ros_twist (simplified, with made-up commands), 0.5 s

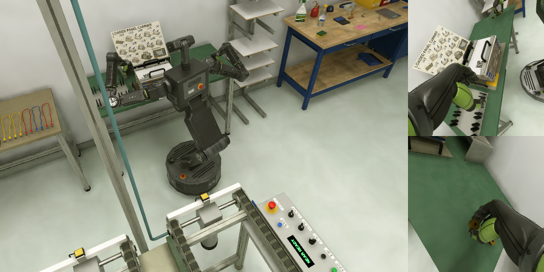R 270 -514 929, 0 -2 -100, 98 22 0, 22, tips 15 28 124, 21 66 126, 4 64 125, -13 59 122, -28 61 109. L 339 274 1165, 1 0 -100, -43 90 0, 50, tips 15 -15 124, 21 -79 125, 4 -79 125, -13 -80 121, -28 -81 110. Base. Camera -1396 1066 2442, 52 -45 -73, -66 -75 -1

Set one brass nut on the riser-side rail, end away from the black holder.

right_twist: {linear: {x: 0.105, y: 0.193, z: 0.075}, angular: {x: 0.01, y: -0.01, z: 0.02}}
right_gripper: {position: 0.008}
right_thumb: {thumb_x: 0.000, thumb_y: 0.000, thumb_z: 0.000}
right_index: {index_x: 0.000, index_y: 0.000, index_z: 0.000}
right_middle: {middle_x: 0.000, middle_y: 0.000, middle_z: 0.000}
right_ring: {ring_x: 0.000, ring_y: 0.000, ring_z: 0.000}
right_little: {little_x: 0.000, little_y: 0.000, little_z: 0.000}
left_twist: {linear: {x: 0.001, y: 0.000, z: 0.000}, angular: {x: 0.00, y: 0.00, z: 0.00}}
left_gripper: {position: 0.050}
left_thumb: {thumb_x: 0.000, thumb_y: 0.000, thumb_z: 0.000}
left_index: {index_x: 0.000, index_y: 0.000, index_z: 0.000}
left_middle: {middle_x: 0.000, middle_y: 0.000, middle_z: 0.000}
left_ring: {ring_x: 0.000, ring_y: 0.000, ring_z: 0.000}
left_little: {little_x: 0.000, little_y: 0.000, little_z: 0.000}
cmd_vel: {linear: {x: 0.000, y: 0.000}, angular: {z: 0.000}}
